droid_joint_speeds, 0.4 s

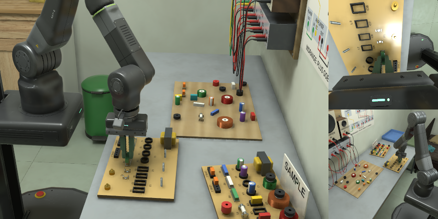R joints 31 41 100 0 39 59, 394 -277 44, 0 1 -100, -100 0 0, 9. Torso joints 405. Base. Camera 565 -1333 735, -6 89 -46, 100 7 1

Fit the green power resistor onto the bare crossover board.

[-0.01, 0.00, 0.00, 0.00, 0.00, 0.01, 0.94, 0.000, 0.000, 0.000, 0.000]
